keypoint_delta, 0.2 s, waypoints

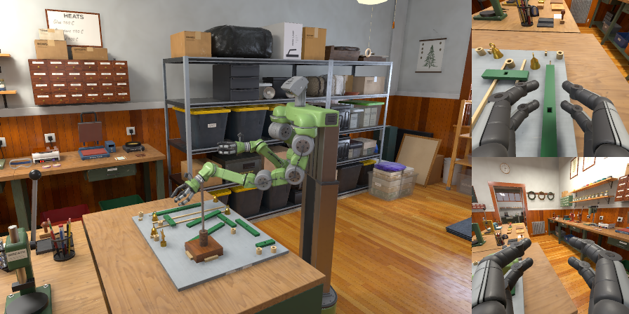R -96 443 1913, -99 -1 -17, -17 0 99, 60, tips 18 -38 147, 18 38 146, -18 38 147, -18 -38 147. L -322 670 1639, -71 55 -44, -52 0 85, 36, tips 18 26 147, 18 -26 147, -18 -26 147, -18 26 147. Base. Camera 749, 0 25 97, 100 0 0

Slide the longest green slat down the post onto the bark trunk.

R500500500499500505500500496t500501500i500500500m500500500r500500500 L499508499502500497497500505i500500500m500500500r500500500
